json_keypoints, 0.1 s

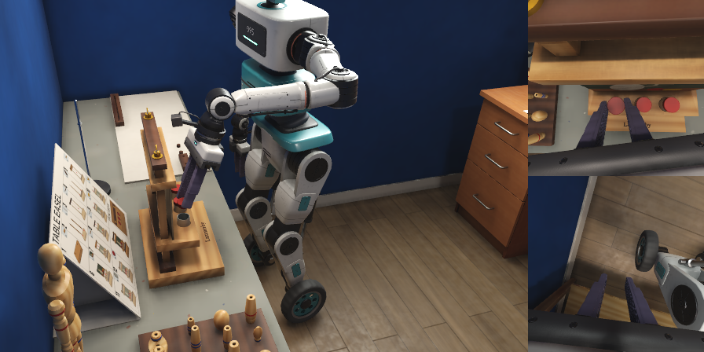R 20 -341 467, 0 0 -100, 0 100 0, 36. L 564 469 996, 38 -2 -93, -6 -100 0, 32. Base. Camera 895 1463 1728, -41 -74 -54, -88 47 3
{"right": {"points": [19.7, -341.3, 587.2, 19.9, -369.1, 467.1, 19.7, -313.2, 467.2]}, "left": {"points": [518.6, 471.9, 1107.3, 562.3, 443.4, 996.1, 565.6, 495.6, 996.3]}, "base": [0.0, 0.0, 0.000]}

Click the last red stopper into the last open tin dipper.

{"right": {"points": [19.7, -341.3, 587.2, 19.9, -369.1, 467.1, 19.8, -313.2, 467.2]}, "left": {"points": [519.8, 471.1, 1098.3, 564.5, 458.7, 987.1, 565.7, 478.6, 987.2]}}
